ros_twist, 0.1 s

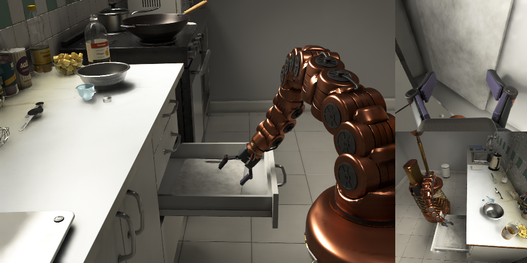R 390 -555 531, 64 -2 -77, -77 3 -64, 90. Camera 327 895 1336, 11 -91 -39, -99 -10 -5

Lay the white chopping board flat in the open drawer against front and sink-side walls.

twist: {linear: {x: 0.219, y: -0.070, z: -0.012}, angular: {x: 0.00, y: -0.19, z: -0.48}}
gripper: {position: 0.053}
